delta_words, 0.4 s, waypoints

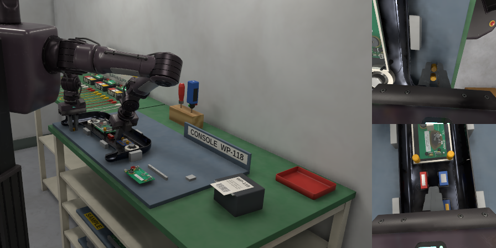R -261 624 1542, -31 86 40, 80 0 60, 0. L -478 636 1637, 0 100 0, -80 0 -60, 12. Base. Camera 664, 1 34 94, 100 -4 0

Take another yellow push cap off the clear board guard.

R down 16 near 2 tipaway 0 L up 1 near 2 tipaway 0 close 12 B500500500
